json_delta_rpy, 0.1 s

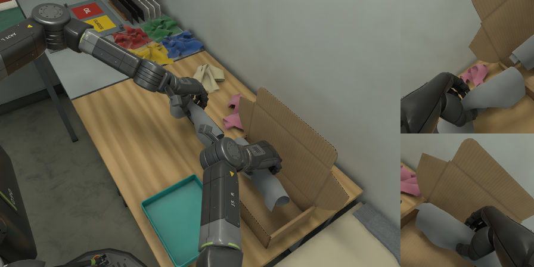R 613 -149 144, 23 0 -97, 97 -1 23, 35, tips 17 18 125, 21 69 126, 4 67 126, -13 66 121, -28 63 109. L 584 134 146, 14 0 -99, -99 1 -14, 33, tips 16 -20 125, 21 -69 126, 4 -68 126, -13 -65 121, -28 -62 109. Base. Camera 217 -470 841, 35 55 -76, 84 -54 0

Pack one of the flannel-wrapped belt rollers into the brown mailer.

{"right": {"grip": 0.21}, "left": {"grip": 0.19}, "base": {"forward": 0.0, "left": -2.9, "turn_left": 0.0}}
